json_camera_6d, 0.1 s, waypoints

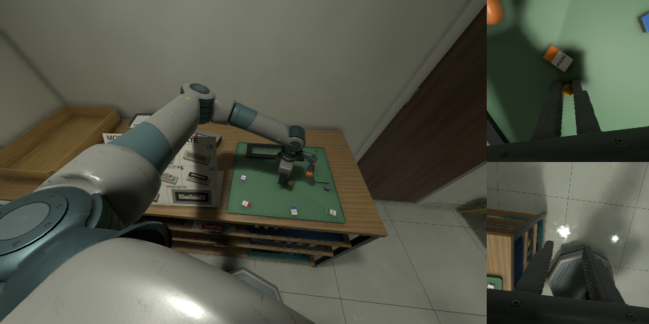R 602 266 332, 0 64 77, -12 76 -63, 44. L 175 84 774, 0 64 77, -34 72 -60, 16. Base. Head 27 50. Camera 667, 0 -64 -77
{"right": {"position": [0.602, 0.266, 0.332], "rotation": [0.993, 0.089, -0.073, -0.115, 0.765, -0.634], "gripper": 0.044}, "left": {"position": [0.175, 0.084, 0.774], "rotation": [0.939, 0.265, -0.218, -0.343, 0.721, -0.602], "gripper": 0.016}, "base": [0.000, 0.000, 0.000], "head": [0.471, 0.871]}

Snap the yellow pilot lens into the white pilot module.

{"right": {"position": [0.601, 0.265, 0.332], "rotation": [0.993, 0.089, -0.073, -0.115, 0.765, -0.634], "gripper": 0.044}, "left": {"position": [0.175, 0.084, 0.774], "rotation": [0.939, 0.265, -0.220, -0.345, 0.721, -0.601], "gripper": 0.000}, "base": [0.000, 0.000, 0.000], "head": [0.458, 0.866]}
